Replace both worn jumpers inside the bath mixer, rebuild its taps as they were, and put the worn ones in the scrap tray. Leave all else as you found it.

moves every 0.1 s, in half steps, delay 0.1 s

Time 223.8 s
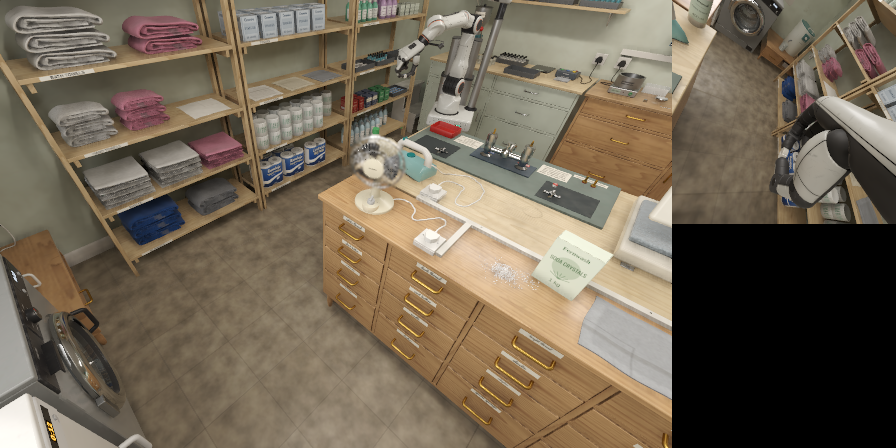C542 R602639727494598517407500464005t525547654i525583656m509564589r486561580l469560573e709581805

B519545500
B521550500
B523553500
B525556500
B526560500
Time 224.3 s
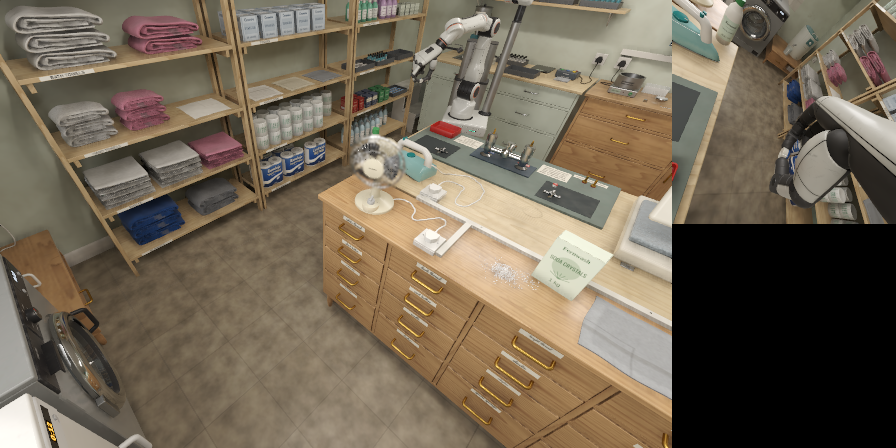C542 R621639705494598517407500464005t525547654i525583656m509564589r486561580l469560573e728581785

B527562500
B528565500
B528566500
B528566500
B529566500
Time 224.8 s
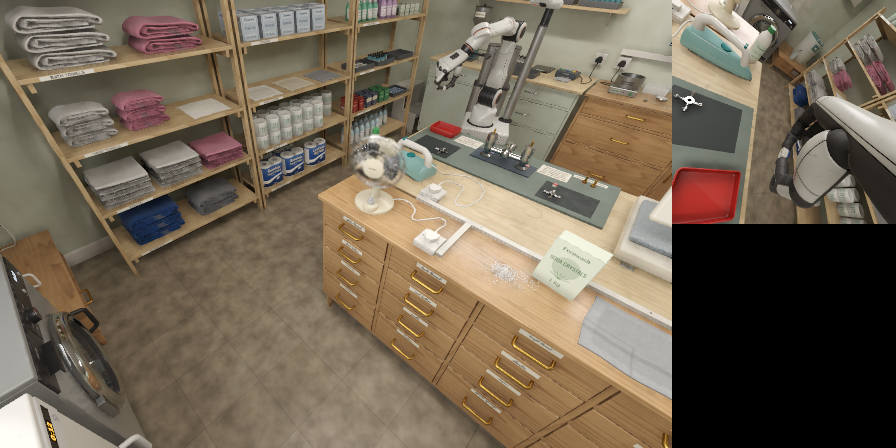C542 R647639677494598517407501464005t525547654i525583656m509564589r486561580l469560573e753581757

B528564500
B528564500
B527563500
B526560500
B525557500
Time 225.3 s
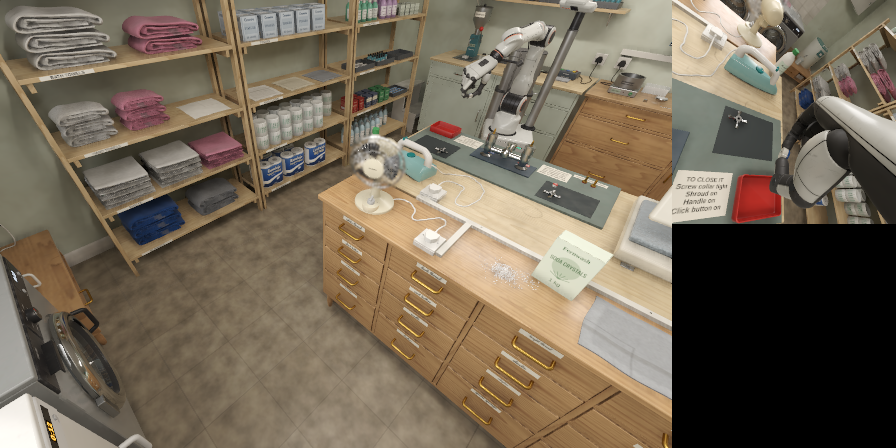C542 R673639649494598517407500464005t525547654i525583656m509564589r486561580l469560573e779581728

B523553500
B521549500
B520546500
B518541500
Rt499505498i501493497 B515535500
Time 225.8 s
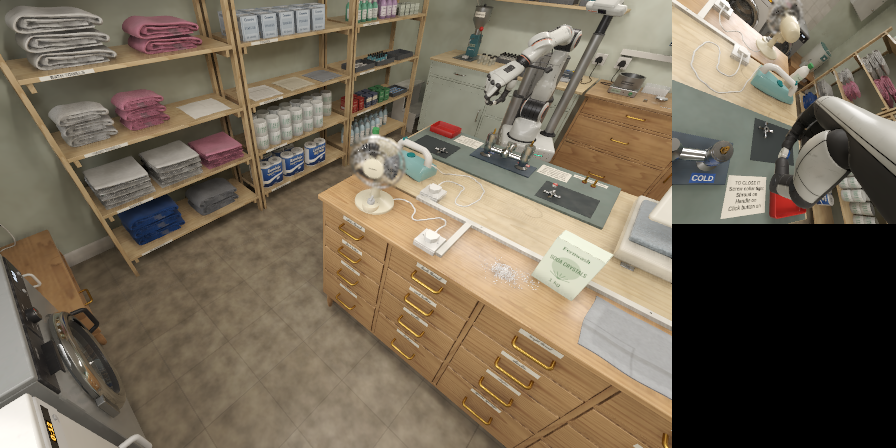C542 R694639627494598517407500464005t525547654i525583656m509564589r486561580l469560573e800581706

B512529500
B510524500
B508517500
B505511500
B502505500
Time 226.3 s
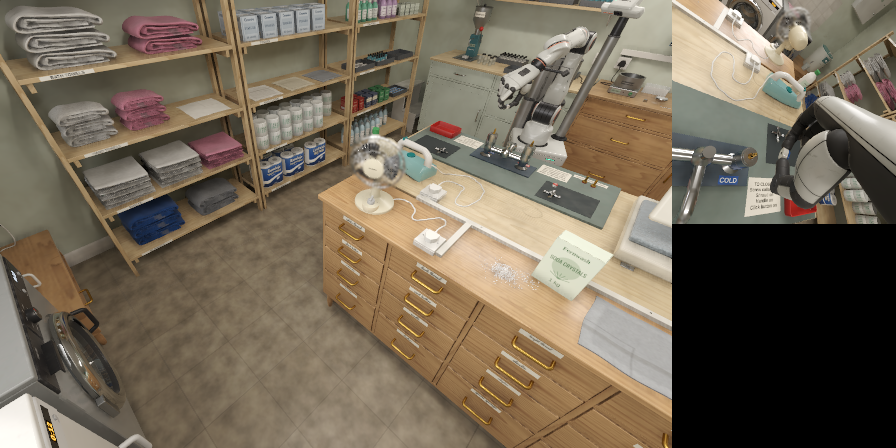C542 R704639616494598517407500464005t524547654i526583656m509564589r486561580l469560573e812581693

hold
hold
hold
hold
hold
R500492500e500492500
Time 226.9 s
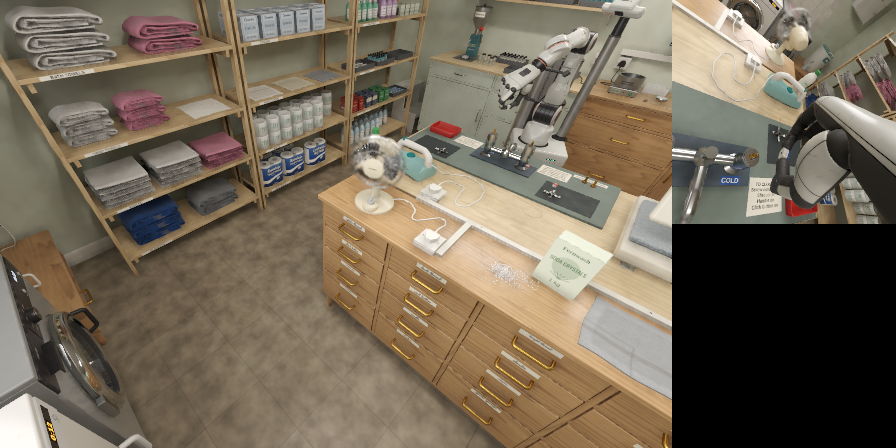C542 R704639616494598517407500464005t524547654i526583656m509564589r486561580l469560573e813581692

R500476500e500478500
R501464502e500466500
R501464502e500464500
R501476502e500474500
hold
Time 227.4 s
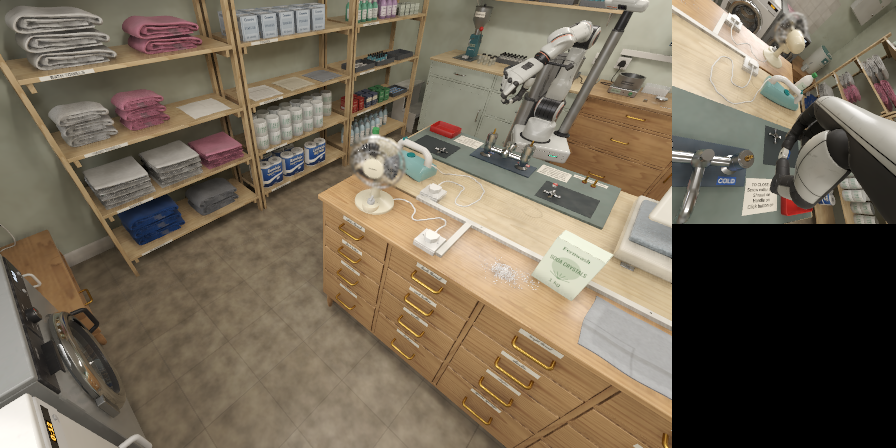C542 R704632616494598517407500464005t524547654i526583656m509564589r486561580l469560573e813575692

hold
R500500500
hold
hold
R497502503
R490506506503504501500
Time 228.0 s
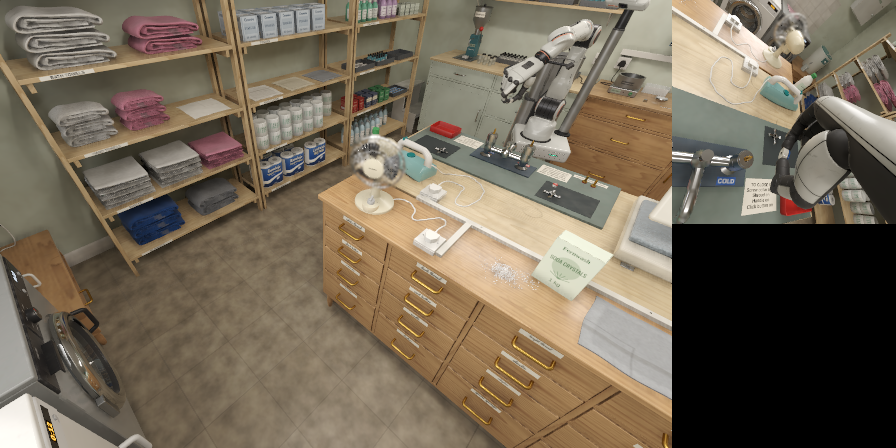C542 R704632616494598517407500464005t524547654i526583656m509564589r486561580l469560573e813573692

R475516512508508503500
R457526517512512504500
R441536524517518504500
R430542529520522507500t502506498i501494497
R426546530522522506500
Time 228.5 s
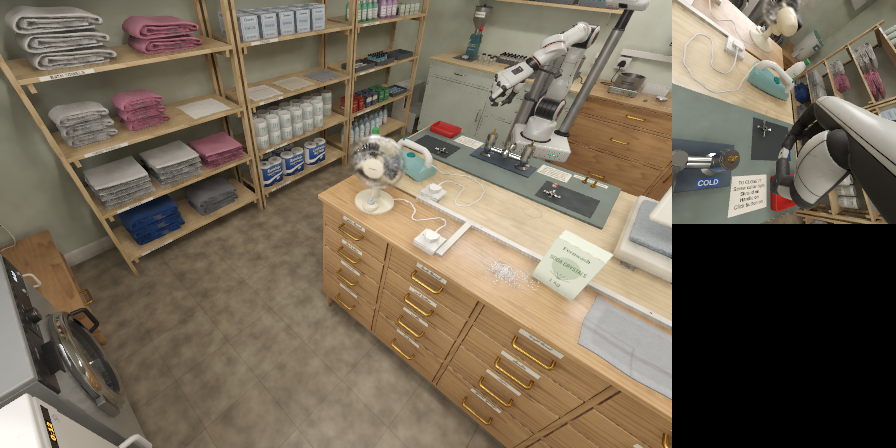C542 R693639621494596528403501476005t523547654i526583656m509564589r486561580l469560573e806573687

R425550533524522505500
R427552532526522505500
R430554530526522505500
R438558527527520504500
R448564525527518504500
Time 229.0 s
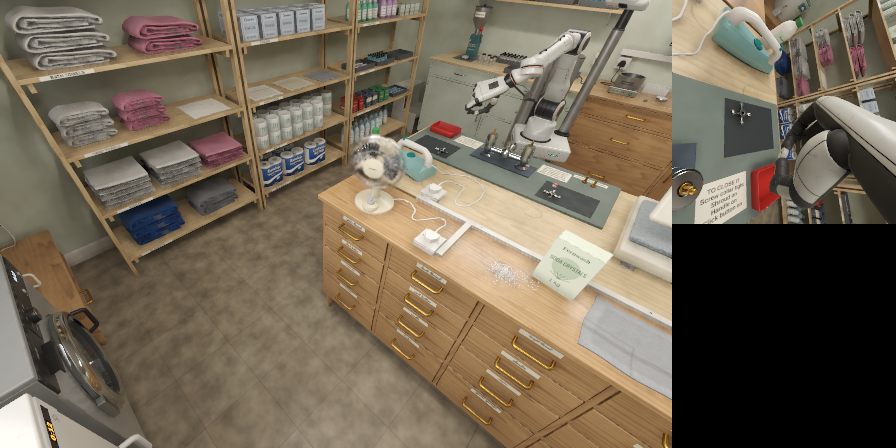C542 R674653631500587549400502497005t525547654i526583656m509564589r486561580l469560573e788577671

R458570524529518501500
R464574523530518501500
R471578518530516499500
R476584516530512499500
R483590511529508497500
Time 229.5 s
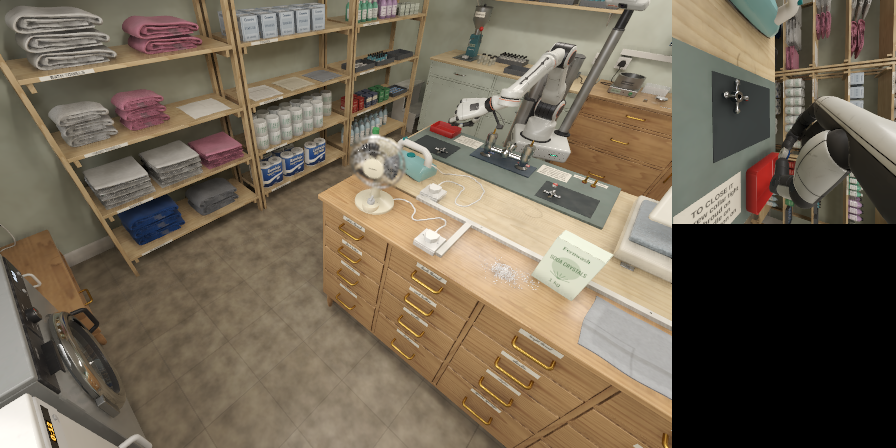C542 R663672638511571569401501514005t525547654i526583656m509564589r486561580l469560573e769589656

R493588503525504498500
R500576500519502499500
R502556499513500499500
R502536499506500500500
R504522498504500498500
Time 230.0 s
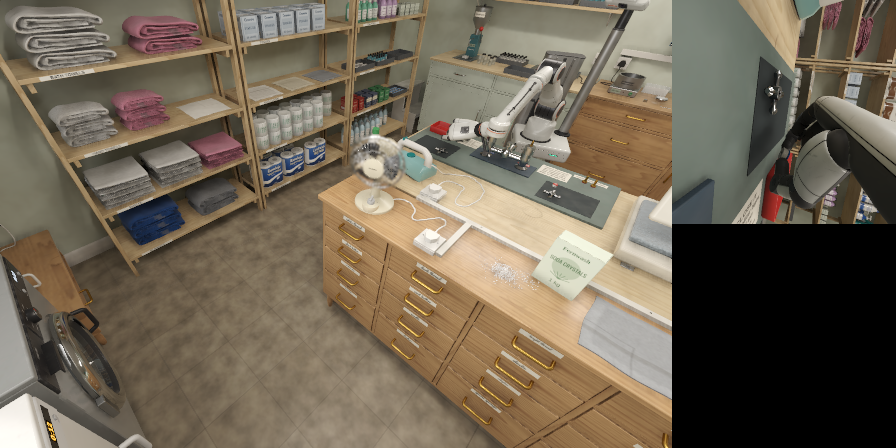C542 R662692639515557581402500518005t525547654i526583656m509564589r486561580l469560573e757603644

R504514500
R503512501
R503508501
R501506502
hold
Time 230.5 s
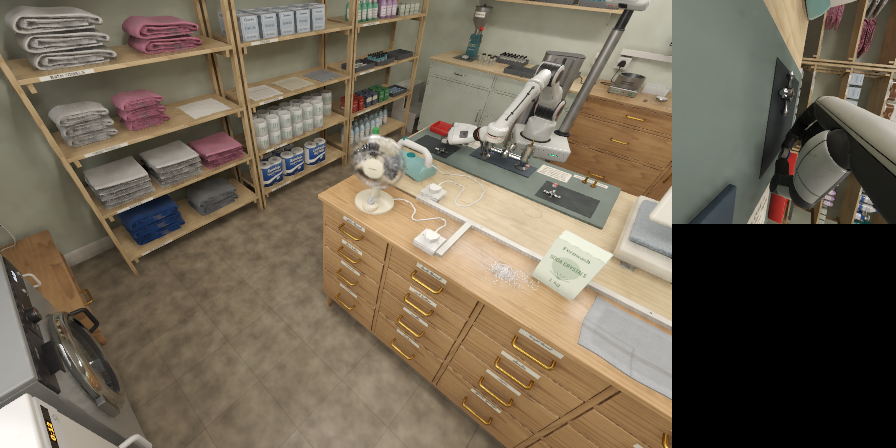C542 R662696639515556581402501518005t525547654i526583656m509564589r486561580l469560573e755606643

hold
hold
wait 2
R503496501
hold
hold
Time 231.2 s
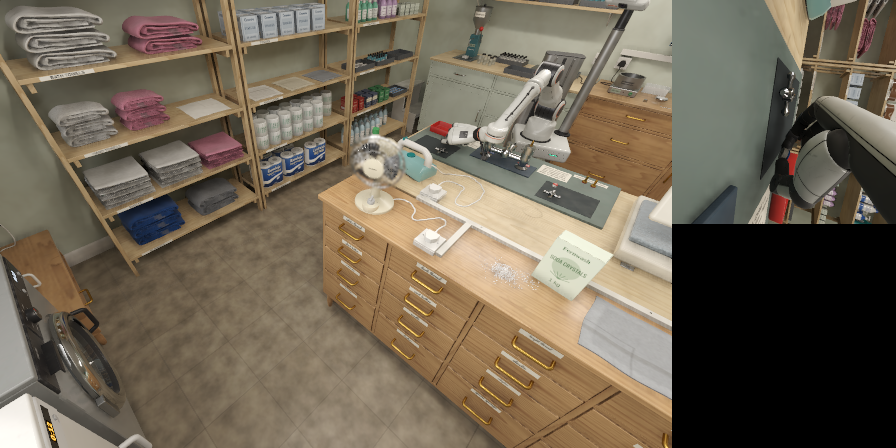C542 R662696639515556581402501518005t525547654i526583656m509564589r486561580l469560573e755606643

hold
R503500501
R503502501501500502500
R503504501
R503504501
R503504501
R503504501
